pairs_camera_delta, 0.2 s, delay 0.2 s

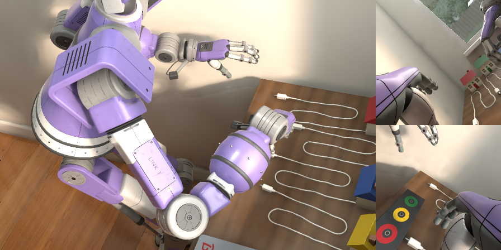R 235 41 1478, 11 63 77, 40 -74 54, 51, tips 15 14 124, 24 79 126, 6 81 125, -10 40 66. L 155 -169 1616, 80 39 45, -58 32 75, 96, tips 15 12 123, 21 -106 124, 4 -106 125, -13 -107 122. Base. Camera 1260, -15 -63 -76

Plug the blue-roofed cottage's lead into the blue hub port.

R: position x=+2 y=+6 z=+8 rotation rx=+0.0 ry=+0.1 rz=-0.1 grip=-19 thumb thumb_x=+0 thumb_y=+9 thumb_z=+0 index index_x=+0 index_y=-10 index_z=-1 middle middle_x=+1 middle_y=-11 middle_z=-1 ring ring_x=+0 ring_y=+0 ring_z=+0 | L: position x=+0 y=+0 z=+0 index index_x=+0 index_y=+0 index_z=+0 middle middle_x=+0 middle_y=+0 middle_z=+0 | base forward=+0 left=+0 turn_left=+0.0
